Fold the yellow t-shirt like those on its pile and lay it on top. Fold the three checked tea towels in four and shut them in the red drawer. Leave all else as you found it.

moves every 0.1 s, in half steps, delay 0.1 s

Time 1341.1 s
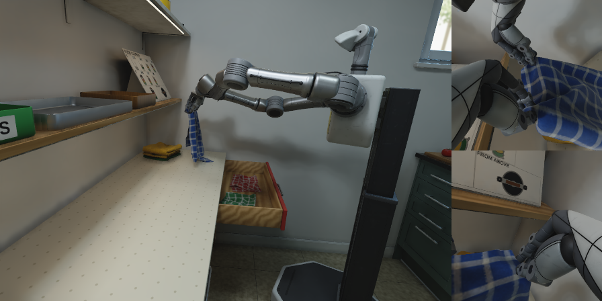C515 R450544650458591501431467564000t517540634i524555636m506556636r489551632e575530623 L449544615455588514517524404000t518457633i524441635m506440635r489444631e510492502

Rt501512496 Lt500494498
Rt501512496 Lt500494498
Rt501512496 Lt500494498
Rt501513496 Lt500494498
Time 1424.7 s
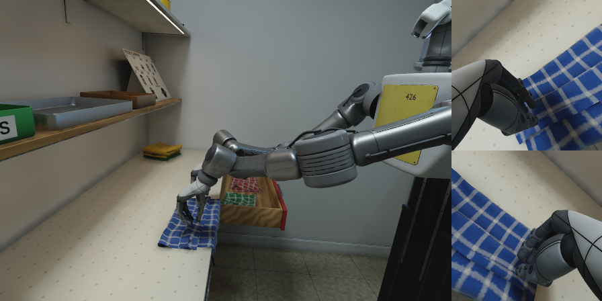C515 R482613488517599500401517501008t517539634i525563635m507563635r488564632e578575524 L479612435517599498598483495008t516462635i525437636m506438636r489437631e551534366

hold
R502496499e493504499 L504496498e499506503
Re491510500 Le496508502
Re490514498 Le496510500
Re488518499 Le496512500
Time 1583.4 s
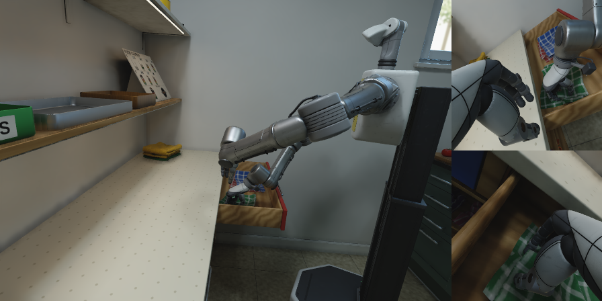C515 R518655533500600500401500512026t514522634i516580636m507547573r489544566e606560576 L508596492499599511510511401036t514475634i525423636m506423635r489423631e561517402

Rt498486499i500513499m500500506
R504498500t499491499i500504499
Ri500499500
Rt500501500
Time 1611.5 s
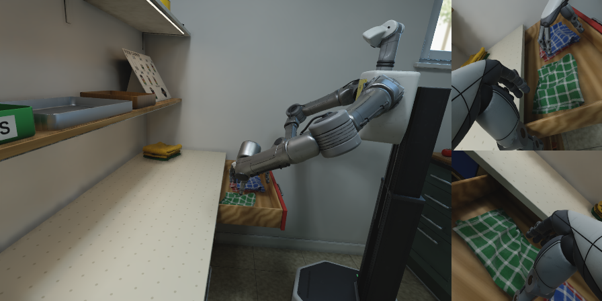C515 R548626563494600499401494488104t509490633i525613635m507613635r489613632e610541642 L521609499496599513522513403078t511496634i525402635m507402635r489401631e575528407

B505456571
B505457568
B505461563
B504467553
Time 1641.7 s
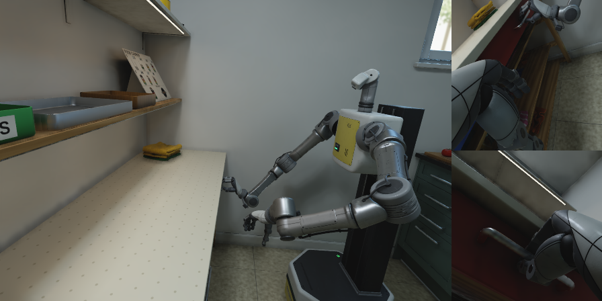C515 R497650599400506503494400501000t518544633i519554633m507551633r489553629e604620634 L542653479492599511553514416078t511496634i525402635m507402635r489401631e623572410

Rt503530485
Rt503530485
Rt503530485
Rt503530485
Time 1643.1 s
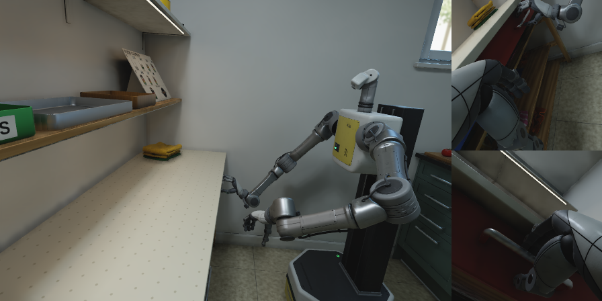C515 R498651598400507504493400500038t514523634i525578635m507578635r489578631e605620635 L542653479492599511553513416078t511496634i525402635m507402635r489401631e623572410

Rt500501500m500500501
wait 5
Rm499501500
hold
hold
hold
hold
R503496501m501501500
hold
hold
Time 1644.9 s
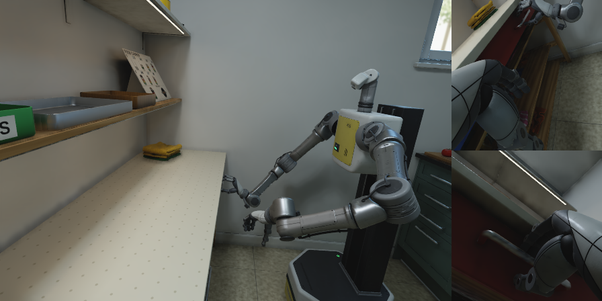C515 R499650599400507504493400500038t514524634i525578635m507578635r489578631e606621636 L542653479492599511553513416078t511496634i525402635m507402635r489401631e623572410

R539500500m500499500
R544500500501500502500
R546500499
R548498498500500500500
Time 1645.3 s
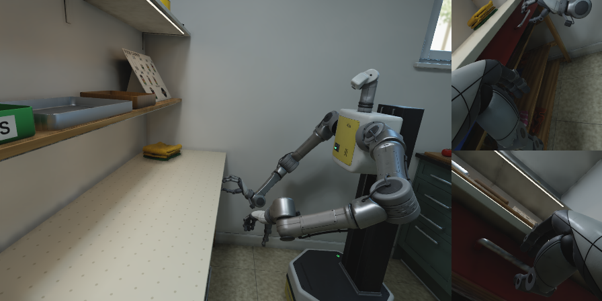C515 R508651598400507504493400500038t514524634i525578635m507578635r489578631e611622642 L542653479492599511553514416078t511496634i525402635m507402635r489401631e623572410

R548498500
R548498500499500498500
R548498500501500497500
R548496498501500497500
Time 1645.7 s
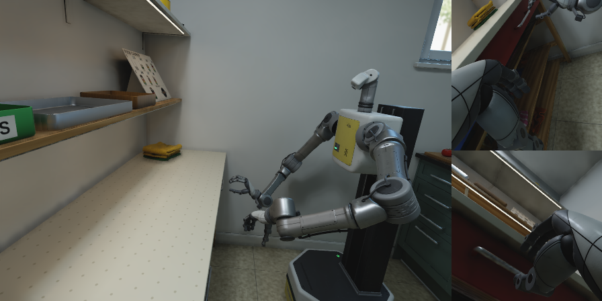C515 R518650598401509504491400500037t514524634i525578635m507578635r489578631e618624648 L542653479492599511553514416078t511496634i525402635m507402635r489401631e623573410

R548494498499500498500
R548494498498500496500
R548494500
R548496500501498497500
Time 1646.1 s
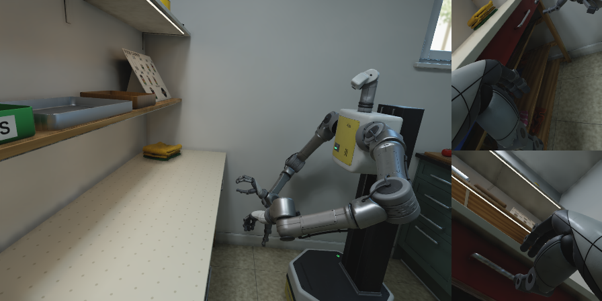C515 R528650597401512505488401500037t514524634i525578635m507578635r489578631e625625653 L542653479492599511553514416078t511496634i525402635m507402635r489401631e623573410

R548494498498498496500
R546492499498500496500
R546494499
R544494500501500497500
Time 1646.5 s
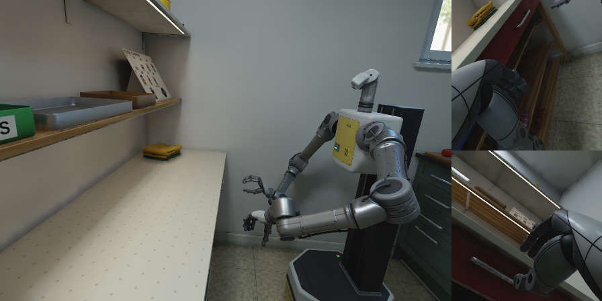C515 R538649597401516504484401501037t514524634i525578635m507578635r489578631e632625658 L542653479492599511553514416078t511496634i525402635m507402635r489401631e623573410

R538494500
R529494500
R520496500500500500500
hold
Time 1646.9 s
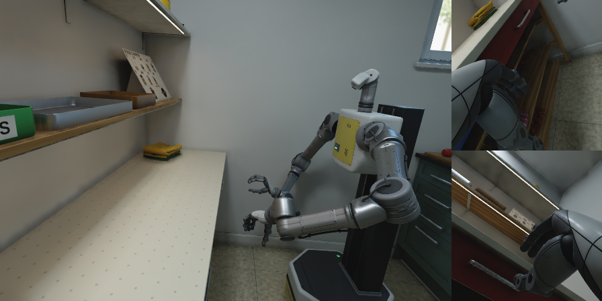C515 R545648597402517504483401500037t514524634i525578635m507578635r489578631e638626661 L542653479492599511553513416078t511496634i525402635m507402635r489401631e623573410

R503498501
hold
hold
hold
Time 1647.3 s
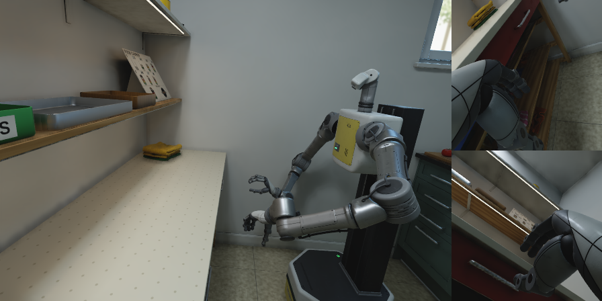C515 R546648597402517504483401500037t514524634i525578635m507578635r489578631e638626662 L542653479492599511553513416078t511496634i525402635m507402635r489401631e623573410

hold
hold
hold
hold
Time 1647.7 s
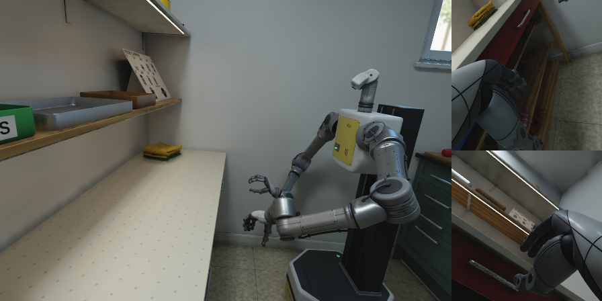C515 R546648597402517504483401500037t514524634i525578635m507578635r489578631e638626662 L542653479492599511553513416078t511496634i525402635m507402635r489401631e623573410

done
